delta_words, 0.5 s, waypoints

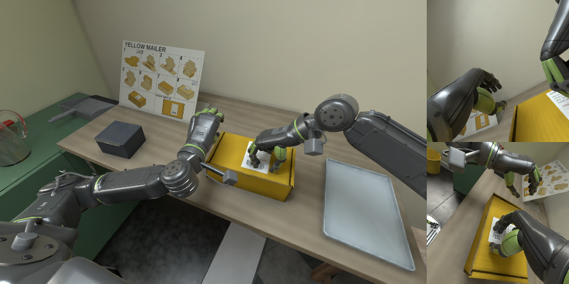R 145 398 329, -1 100 -7, -85 3 52, 29, tips 15 24 125, 24 69 126, 6 68 124, -10 40 66, -22 39 60. L 14 341 431, 27 57 78, -17 82 -54, 30, tips 15 -24 125, 21 -69 125, 4 -69 125, -12 -70 121, -27 -72 109. Base. Head 22 43. Camera 1352, 0 68 73, 100 0 0

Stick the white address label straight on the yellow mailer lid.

R right 3 up 18 near 2 tipnear 1 open 36t500485500i500517500m500522501r500500500l500500500 L left 15 up 6 away 7 open 30t500515500i500485500m500485500r500485500l500485500 B500500500
